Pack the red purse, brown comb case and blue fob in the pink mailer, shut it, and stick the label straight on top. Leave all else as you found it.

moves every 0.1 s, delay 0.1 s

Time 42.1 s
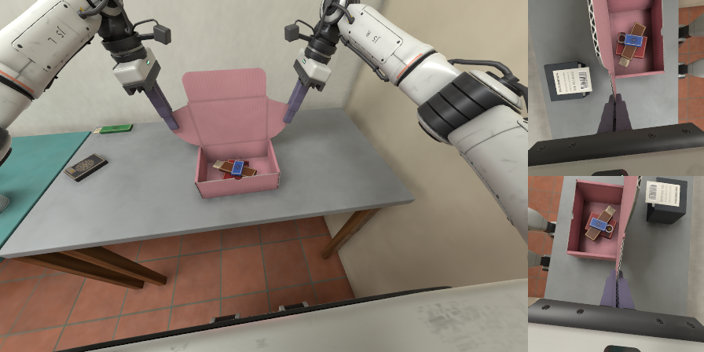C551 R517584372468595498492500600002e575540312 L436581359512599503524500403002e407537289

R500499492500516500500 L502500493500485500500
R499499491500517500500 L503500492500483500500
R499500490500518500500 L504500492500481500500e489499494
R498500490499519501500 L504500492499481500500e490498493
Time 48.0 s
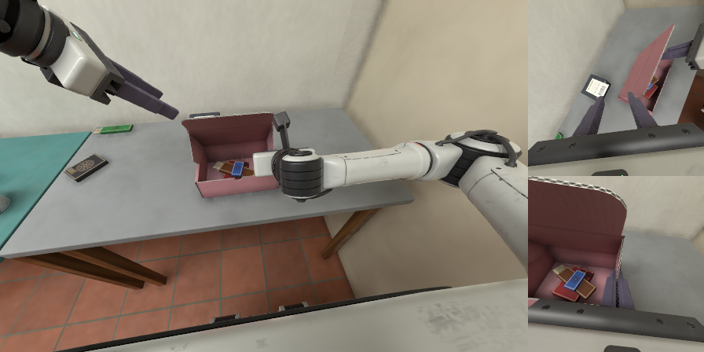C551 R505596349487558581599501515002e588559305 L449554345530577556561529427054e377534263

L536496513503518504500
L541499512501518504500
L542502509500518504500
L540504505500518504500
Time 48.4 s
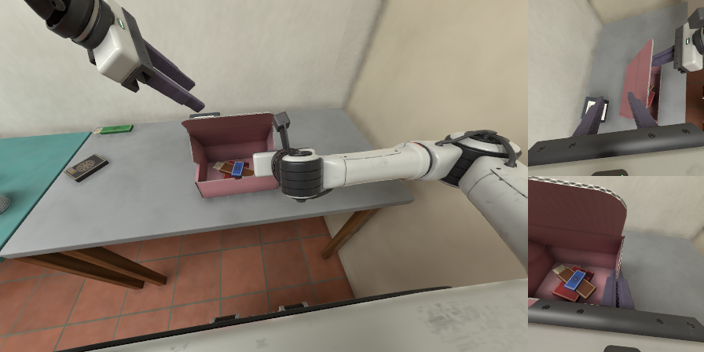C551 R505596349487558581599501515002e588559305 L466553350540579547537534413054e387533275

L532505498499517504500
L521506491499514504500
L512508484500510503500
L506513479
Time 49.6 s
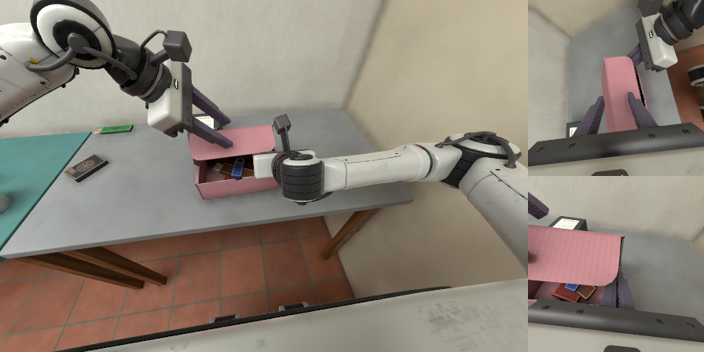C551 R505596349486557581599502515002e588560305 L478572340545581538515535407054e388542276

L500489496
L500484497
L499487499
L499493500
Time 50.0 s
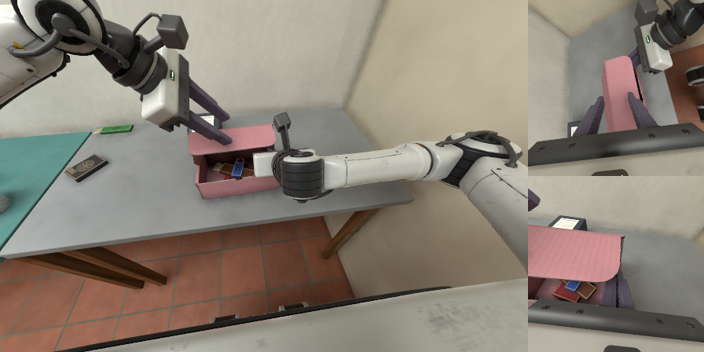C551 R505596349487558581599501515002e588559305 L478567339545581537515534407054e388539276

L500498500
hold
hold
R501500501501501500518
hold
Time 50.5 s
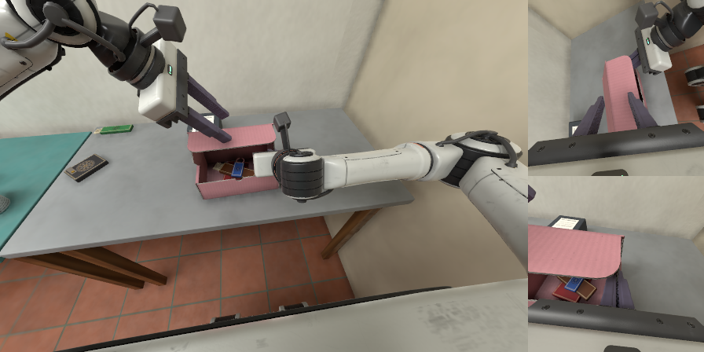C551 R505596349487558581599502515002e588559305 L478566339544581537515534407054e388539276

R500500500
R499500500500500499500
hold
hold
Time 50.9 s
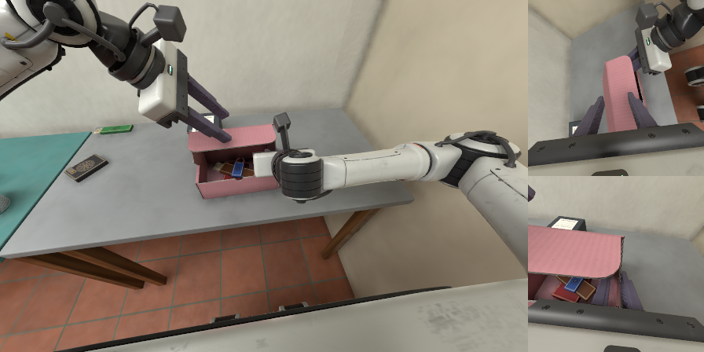C551 R505596350488557581599501515020e588559305 L478566339544581537515534407054e388539276

R500500496499500500500
R501499491497500500500
R502498485495500499500
R504497479493500499500e499492502
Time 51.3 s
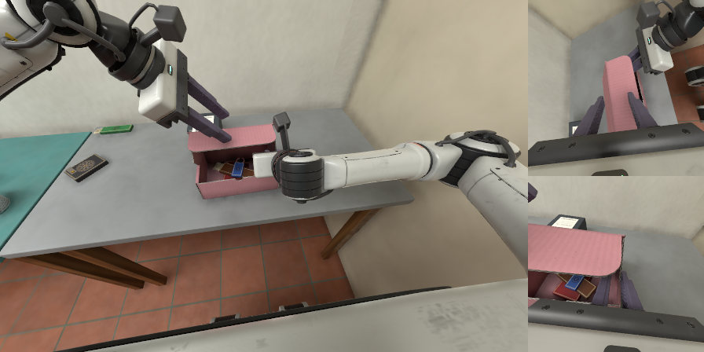C551 R506595347488560579599501515020e588559306 L478566339545581537515534407054e388539276

R512498480491500499500e509480501
R527500488489500498500e527478493
R537500503488499497500
R539497521487499496500
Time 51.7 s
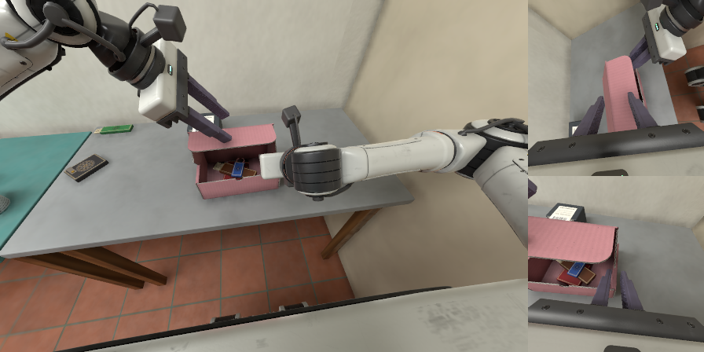C551 R514595340489571570599500515020e598552303 L478566339545581537515534407054e388539276

R533493535488499496540
R524489542488498498540
R511486545489498500540
R496485546490497502540
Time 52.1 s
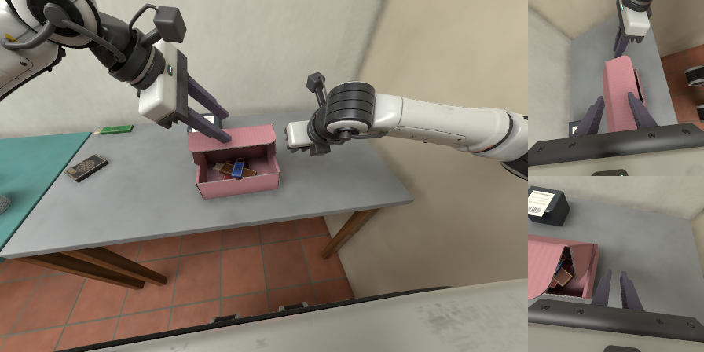C551 R526591356491583556598499517020e604546300 L478566339544581537515534407054e388539276

R480488542491496504540 L500501500
R466491536492496506540 L500502499
R455497528492496507532 L500504498
R449503520493497507500 L500506497
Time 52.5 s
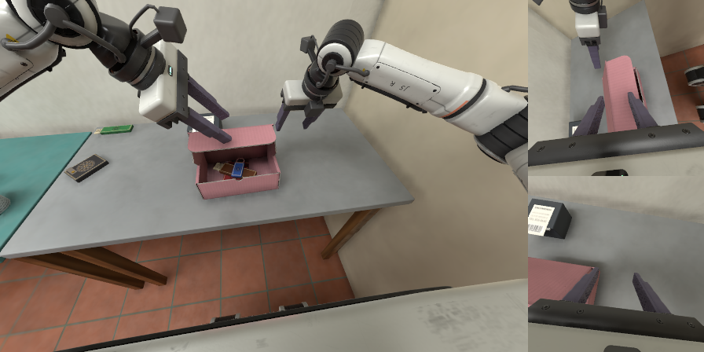C551 R516587373482589542597509522099e589543308 L478567338544581537515534407054e388539276

R446509513493498507500 L501507496
R446515506493498506500 L501507495
R447520501493498506500 L500506496
R449525496492498506500 L500505497
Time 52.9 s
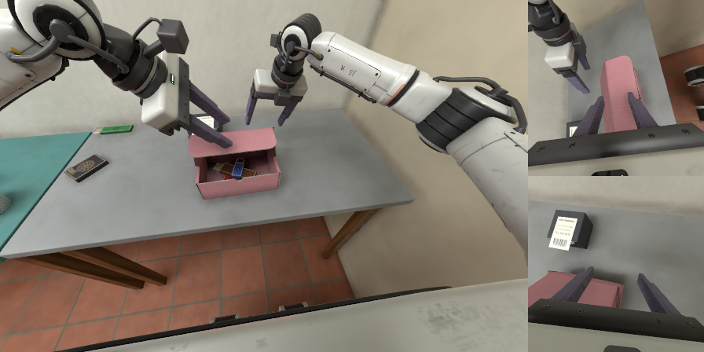C551 R494591378471591531595522524100e569545313 L478569336545581537515534407054e387540275

R457530493492498505500 L500504498
R471535490492498503500 L500503498
R486530490495499502500 L500503499
R496518491
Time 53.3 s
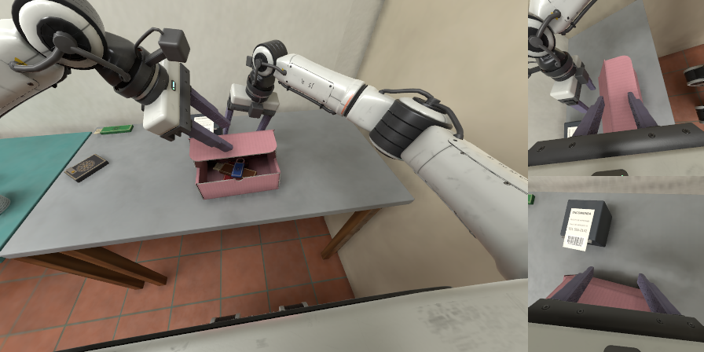C551 R478604375465592518592531523100e557551312 L478571336545581538515534407054e387541275

R500508493500500501500
R501503495
R501502497
hold
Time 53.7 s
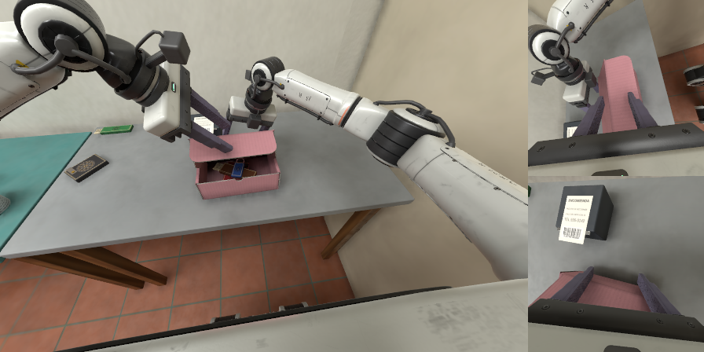C551 R478607372464592518592532523100e559553312 L478571336545581537515534407054e387541275

L500500500
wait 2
L500503500
L500506500
L500511501
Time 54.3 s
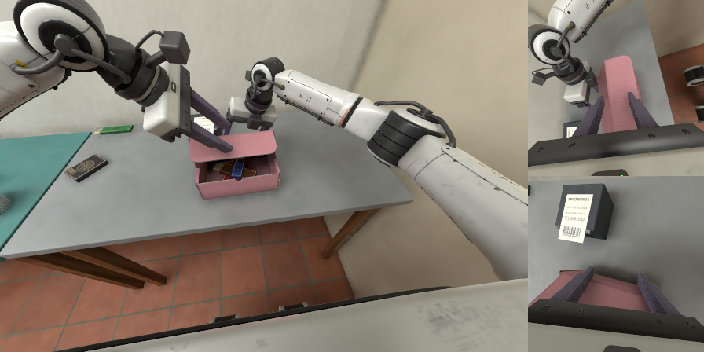C551 R478607372464592518592531523100e559553312 L478572336545581537515534407054e387542275

L500514502
L500515504
L499515506
L499515507
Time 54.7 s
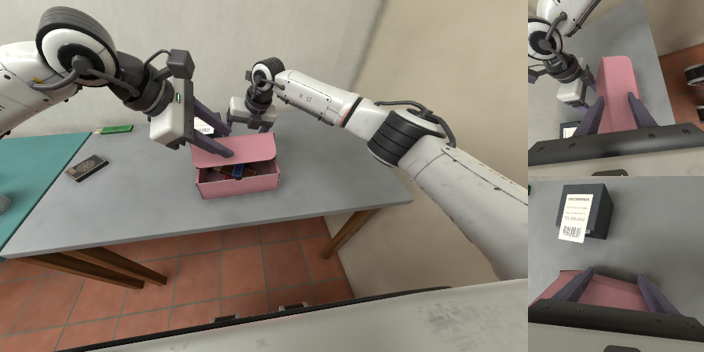C551 R478607372464592518592532523100e559553312 L478577336545582537515534407055e386545275

L499515508
L499516507
L499516506
L499515506
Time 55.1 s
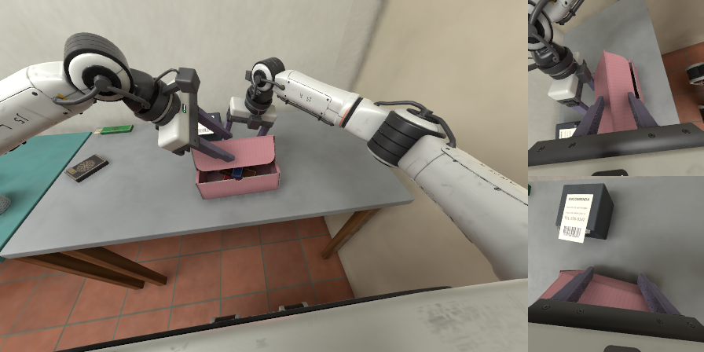C551 R478607372464592518592532523100e559553312 L478583339545581537515534407055e386547274

L499517505e498504498
L499517502
L499516499
L500515497
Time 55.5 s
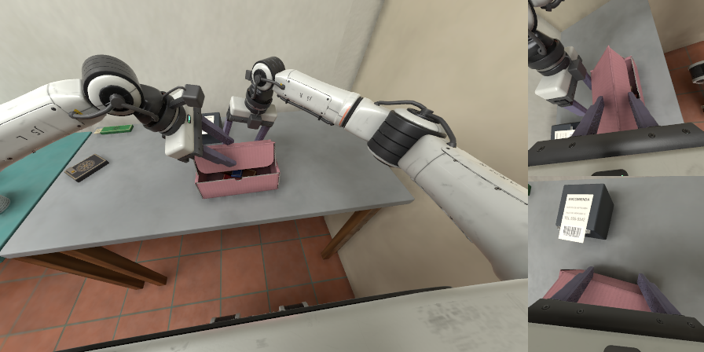C551 R478607372464592518592532523100e559553312 L478588339545581538515535407056e386549273

L500514496
L500511497
L499508499
L499506500
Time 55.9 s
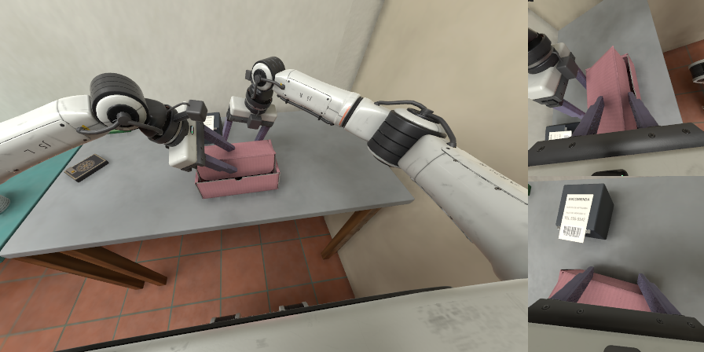C551 R478607372464592518592532523100e559553312 L478592338545581538515535408056e385551273

hold
hold
hold
L499503501499500500503
L499503500499500500517
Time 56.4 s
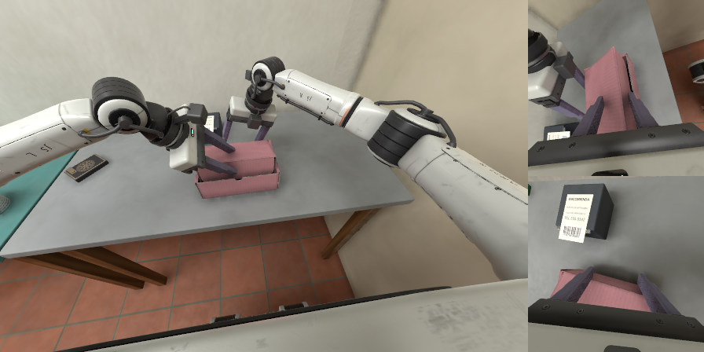C551 R478607372464592518592532523100e559553312 L478593337545581538515535407056e385551272

L500505497497499500500
L500507493495499500528
L502506492494500499500
R500500500500500500500 L502506492494500499506
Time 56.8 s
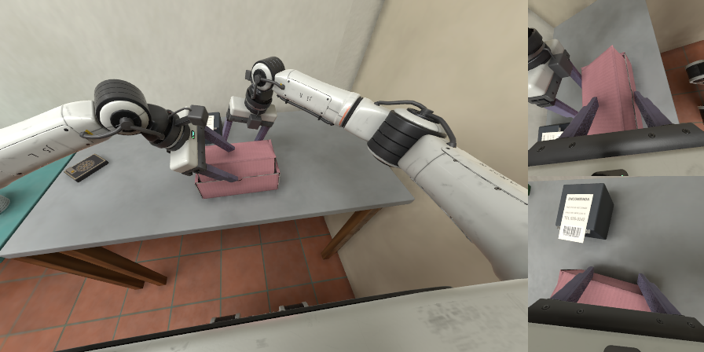C551 R478607372464592517592532523100e559553312 L478595335545582535515531406084e385551272

L502508492492500499500
L501509494492500499500
L500509496493501499500
L500509498494501499500
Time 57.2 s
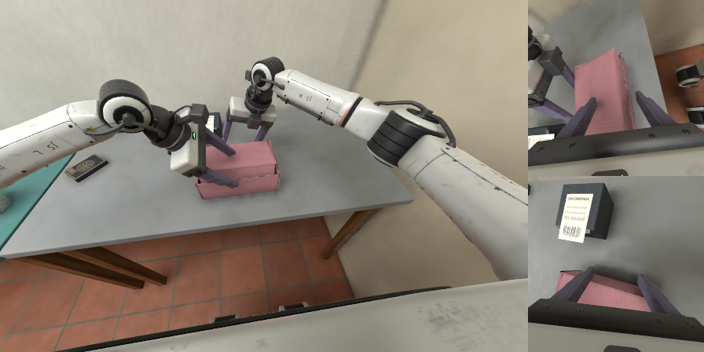C551 R478607372464592517592532523100e559553312 L479597333546584527516522404090e386552273

L500509499
L500510500
L500510501
L499508501
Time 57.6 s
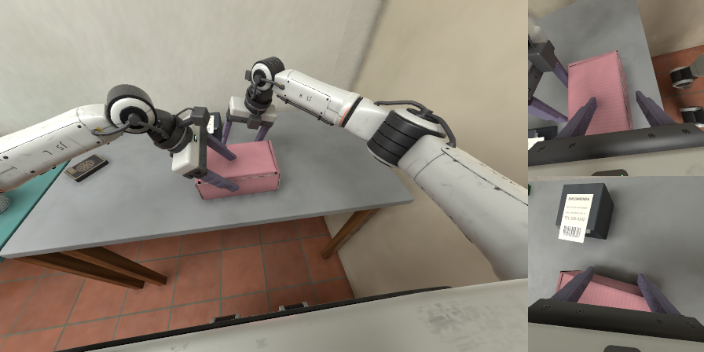C551 R478607372464592518592532523100e559553312 L479601333547585523515518403090e387554273

L499505501
hold
hold
R500490503 L500492498499499500500
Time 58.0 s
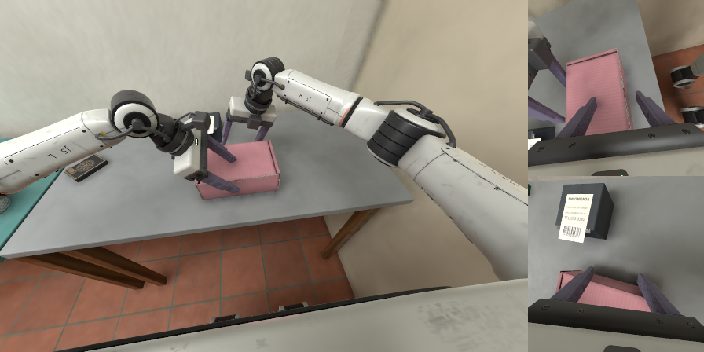C551 R478607372464592518592532523100e559553312 L479602333547585523515518403090e387554273

R499481506500499500460 L500482496498498499500
R499478506503494501460 L500481497496495495500
R501482504506489501460 L499487498493491491460
R503485502508486502500 L497492499492489489460
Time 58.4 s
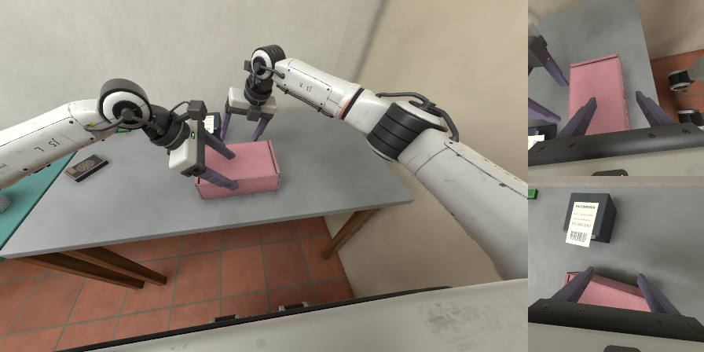C551 R478600374462591518590531530100e559549313 L479596331550584522521512403090e385553272

R505487500509484502460 L496493500491488488460
R508488498509484502460 L493494501491488488500
R509489497508484502460 L491494503491488489500
R510490496508484502460 L489495504491488489463
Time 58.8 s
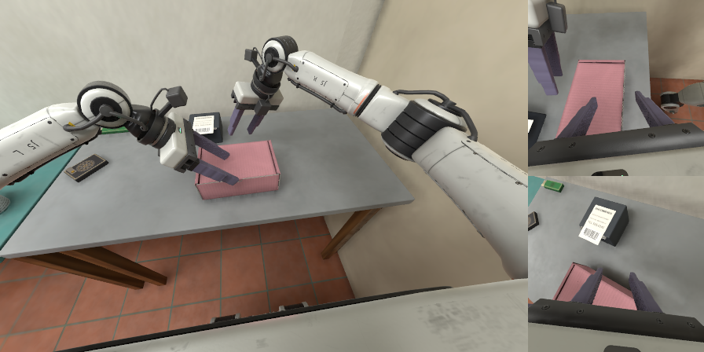C551 R480594374455587520580528554060e568550312 L476593332561577521539494408065e381555266

R511490494508484503460 L487495505491488488500
R512490494508484503467 L485496506490489488500
R513490494508484502500 L484496509490489489500
R513491493508484502500 L482496511491488489500
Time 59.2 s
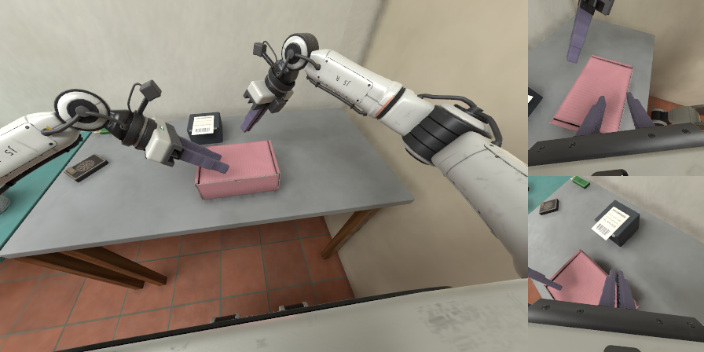C551 R485589371447583519563523574000e577551311 L470591334570568522552473419039e377557260

R513491492508484502500 L481497512491488489500
R513490493508484502500 L480497515491488489500
R514490493508484502500 L480497518491487489500
R514491493508484502500 L478498520491487490500
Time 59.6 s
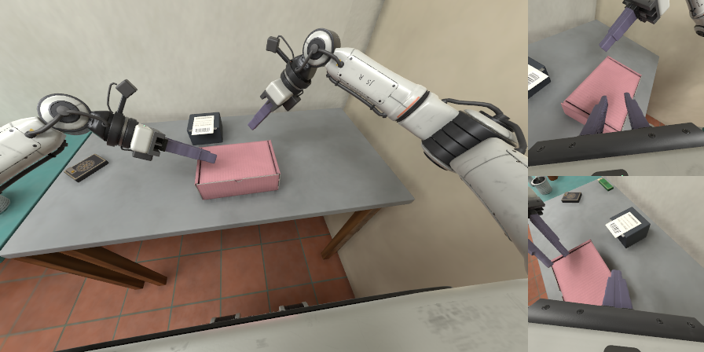C551 R491585368441579516542514590000e585553308 L462589340576560526559454434039e375559256

R512491493508484502500 L477497522492488490500
R510491494507486502500 L478498524492488489500
R509493496506488502500 L479499526492487489500
R507495497505491501500 L482500526492487489500
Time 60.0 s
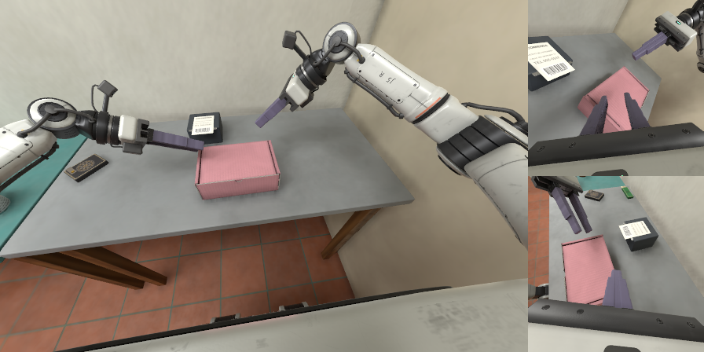C551 R496581366435575511521504598000e590554306 L452588350579551534561436453039e376561256

R505497498503494500500 L484501525492487489500
R502498499501497500500 L487502523492487489500
L490502521492487489500
L493503518493487488500
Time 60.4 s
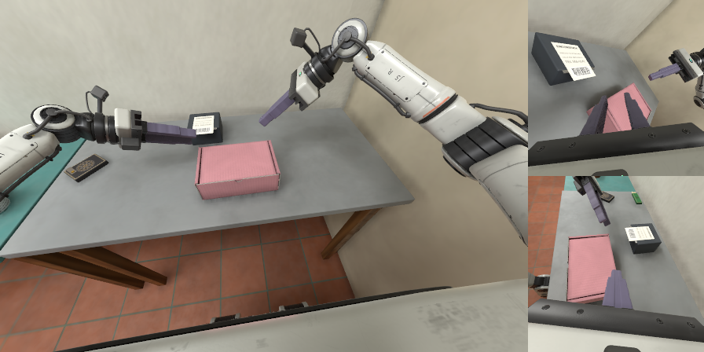C551 R498580365434574509514500599000e590553306 L445589360580542543556421473039e378564258

L495505515493487488500
L497505512493487488500
L498505509493487488500
L499506507492488488500
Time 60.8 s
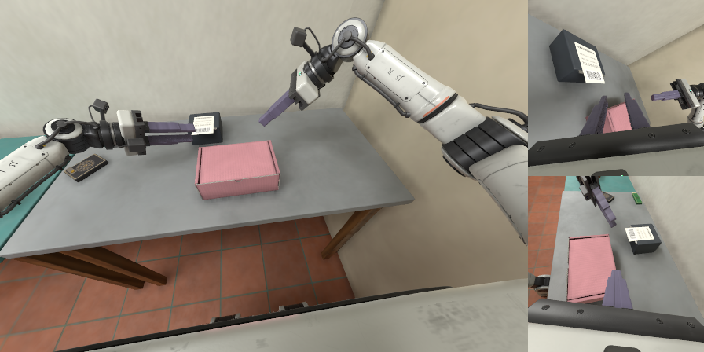C551 R498580365434574509514500599000e590553306 L444591367577533554544410492039e378568255

L499506506492488488500
L500507504492488488500
L499507503493488488500
L499507502492488488500
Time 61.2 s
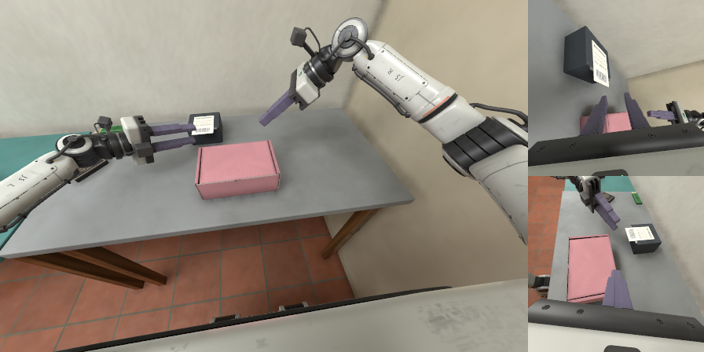C551 R498580365434574509514500599000e590553306 L443593369572526564526404510039e377571252

L499507502492488488500
L499507502492488488500
L498508502492489489500
L498505502494491491500
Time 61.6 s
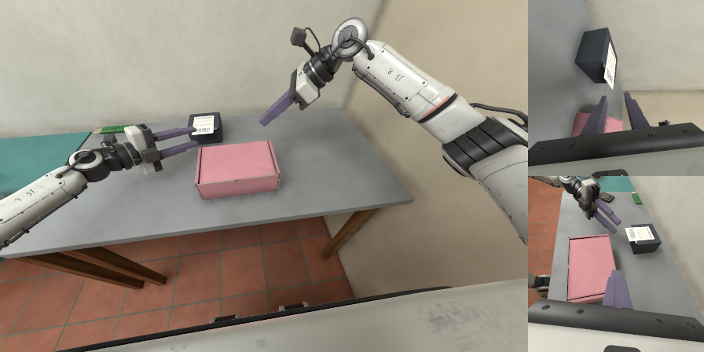C551 R498580365434574509514500599000e590553306 L443596370564522574505403525039e376571249

L499504502496494494500
L499502501497497497500
L499500500499499499500
hold
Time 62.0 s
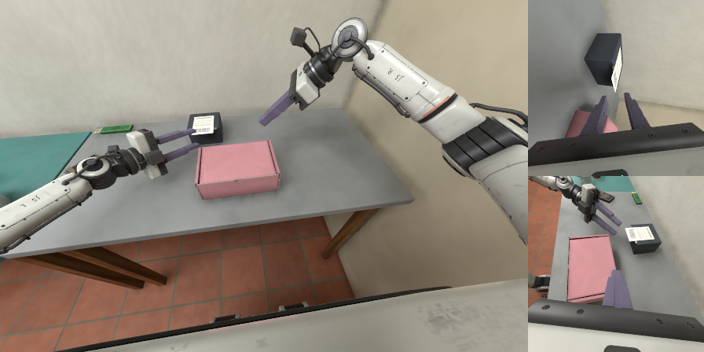C551 R498580365434574509514500599000e590553306 L442598370559522577495405531039e376571249

L501500500500500500500
hold
hold
L502502509
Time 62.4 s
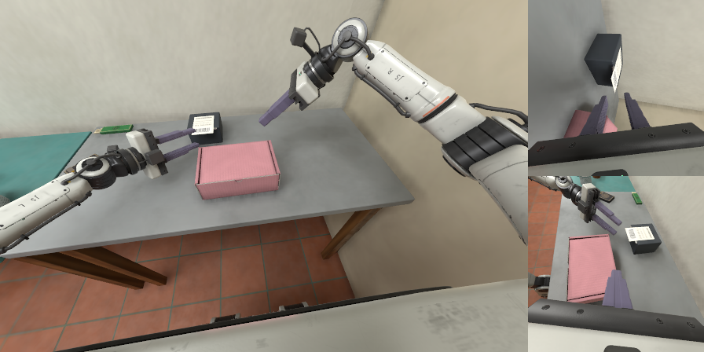C551 R498580365434574509514500599000e590553306 L442598370559522577495405531039e376571249

L505503518500499500500
L506504523
L506504523
L504502520
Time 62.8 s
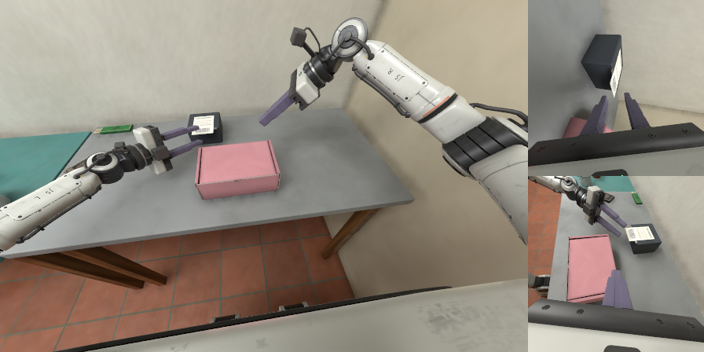C551 R498580365434575509514500599000e590553306 L444599378559522578495405531039e381573256

L503502515500499500500
L501501508
hold
hold
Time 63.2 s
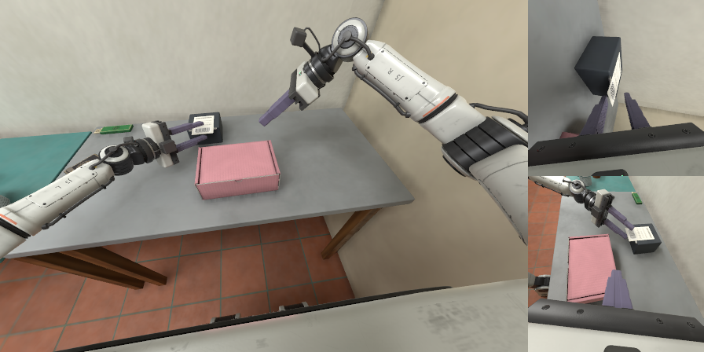C551 R498580365434574509514500599000e590553306 L445600383558522578494405531039e384574260

L500500499500500500461
hold
hold
hold
hold
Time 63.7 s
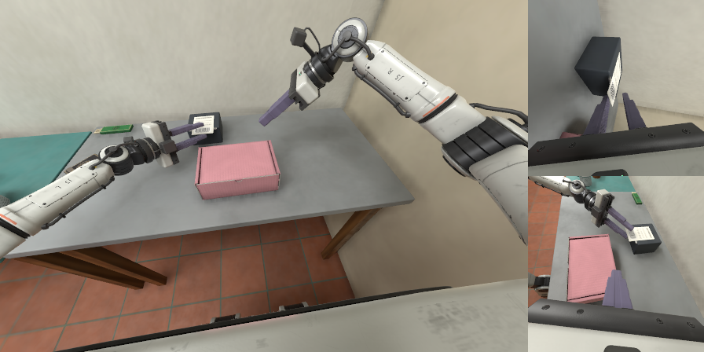C551 R498580365434574509514500599000e590553306 L445600383558522578494405531010e384574260

hold
hold
L500496501
L499492502
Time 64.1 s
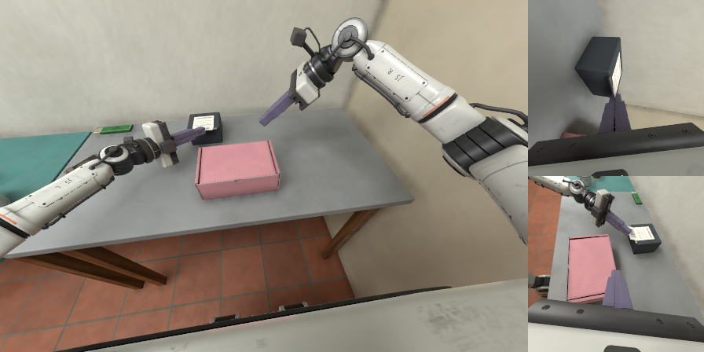C551 R498580365434574509514500599000e590553306 L445599383558522578495405531000e383573260

L499485503
L499481503
L500478503
L499476504
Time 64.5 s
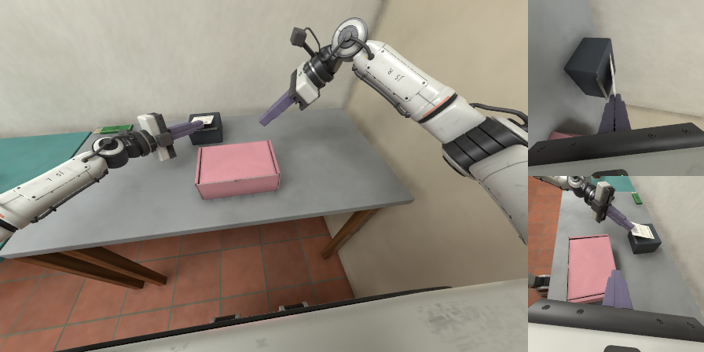C551 R498580365434574509514500599000e590553306 L445592384558522578495405531000e382568261

L499475505
L500476505
L500480504
L499486502
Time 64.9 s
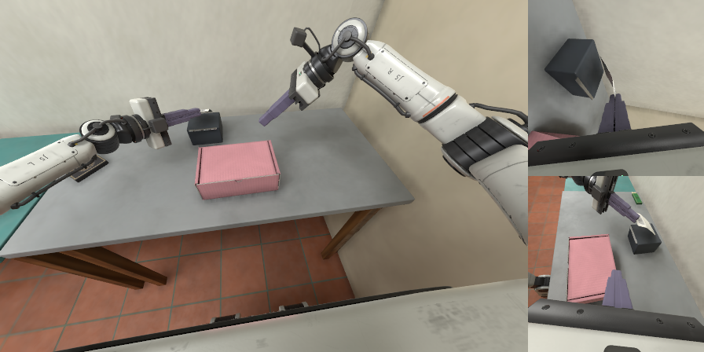C551 R498580365434574509514500599000e590553306 L445581387558522578495405531000e380560263

L499493501
hold
hold
hold
